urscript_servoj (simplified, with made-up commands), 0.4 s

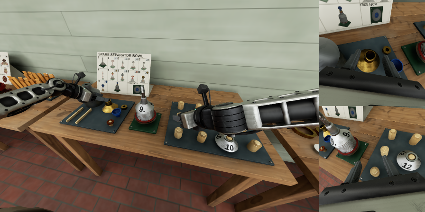R joints 110 29 -120 124 -144 47 89, 455 1 133, 62 45 -65, 59 -81 0, 57. L joints 46 77 -52 79 -65 42 -44, 544 458 91, 67 -35 -65, -46 -89 1, 60. Torso joints 419. Camera 123 20 443, 75 18 -63, 23 -97 0
right: servoj([1.9140, 0.5055, -2.0964, 2.1685, -2.5219, 0.8120, 1.5561])
right: rq_move(122)
left: servoj([0.7968, 1.3398, -0.9014, 1.3765, -1.1403, 0.7347, -0.7722])
left: rq_move(117)
set_torso([0.419])

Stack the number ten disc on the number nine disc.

right: servoj([1.7928, 0.9347, -2.0862, 2.2688, -2.5509, 0.6949, 1.2210])
left: servoj([0.7940, 1.3386, -0.9026, 1.3750, -1.1391, 0.7306, -0.7754])
set_torso([0.421])
